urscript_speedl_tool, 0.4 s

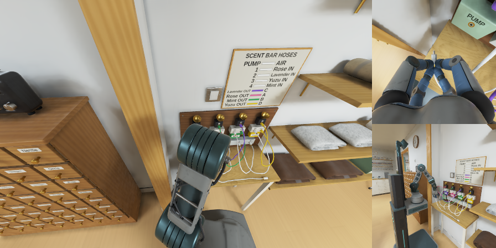R 20 693 419, -28 89 36, 94 32 -7, 5, tips 0 -14 156, 16 0 157, 0 10 158, -9 0 158. Base. Camera 811, 0 66 75, 100 0 0

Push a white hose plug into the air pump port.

speedl(in_tool([0.043, 0.013, 0.030, -0.39, 0.29, 0.49]), a=5)
rq_move(255)
set_thumb([0.000, 0.003, -0.003])
set_index([-0.003, 0.000, -0.003])
set_middle([0.000, -0.001, -0.003])
set_ring([0.001, 0.000, -0.003])
set_base([0.000, 0.000, 0.000])
